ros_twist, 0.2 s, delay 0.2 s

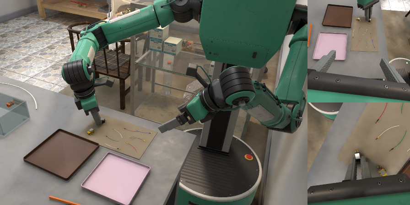R 532 -427 17, -15 21 -97, 81 58 0, 10. L 626 -132 175, -11 -69 -71, -98 21 -6, 110. Camera 1241 -13 643, -80 -23 -56, -31 95 5

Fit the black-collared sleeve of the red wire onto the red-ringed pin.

right_twist: {linear: {x: 0.000, y: 0.004, z: 0.055}, angular: {x: 0.04, y: 0.07, z: -0.03}}
right_gripper: {position: 0.000}
left_twist: {linear: {x: -0.035, y: -0.072, z: -0.010}, angular: {x: 0.10, y: 0.01, z: 0.00}}
left_gripper: {position: 0.070}
